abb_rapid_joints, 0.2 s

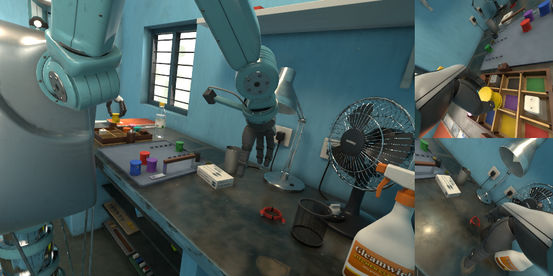R joints 24 147 -57 127 -1 15 118, 302 -500 206, 0 0 -100, 100 0 0, 96, tips 15 -12 123, 21 106 124, 4 106 125. L joints 53 67 -35 83 100 -73 -47, 508 413 133, 4 -2 -100, -62 78 -4, 30, tips 15 -24 124, 21 -68 125, 4 -69 125. Torso joints 329. Base. Camera -135 -672 376, 79 56 -25, 60 -79 13
T_ROB_R: MoveAbsJ [23.7,146.7,-56.7,126.7,-0.7,15.3,118.0], vmax, fine, tool0;
T_ROB_R: g_MoveTo 96.0;
T_ROB_R: Set_thumb [15.0,-11.9,123.1];
T_ROB_R: Set_index [21.2,105.6,124.3];
T_ROB_R: Set_middle [4.1,106.2,125.3];
T_ROB_L: MoveAbsJ [53.2,67.1,-34.8,83.1,99.9,-73.2,-46.9], vmax, fine, tool0;
T_ROB_L: g_MoveTo 29.7;
T_ROB_L: Set_thumb [15.2,-23.5,123.8];
T_ROB_L: Set_index [20.6,-67.8,124.9];
T_ROB_L: Set_middle [3.9,-68.7,124.7];
Set_torso [329.1];
Set_base [0.0,0.0,0.0];

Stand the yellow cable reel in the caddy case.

T_ROB_R: MoveAbsJ [23.6,146.7,-56.6,126.6,-0.7,15.3,118.0], vmax, fine, tool0;
T_ROB_L: MoveAbsJ [50.4,66.6,-33.7,74.3,102.3,-73.5,-57.7], vmax, fine, tool0;
T_ROB_L: g_MoveTo 14.6;
T_ROB_L: Set_thumb [16.2,-48.5,116.8];
T_ROB_L: Set_index [20.0,-51.1,119.7];
T_ROB_L: Set_middle [4.6,-61.0,121.9];
Set_base [0.0,0.2,0.0];
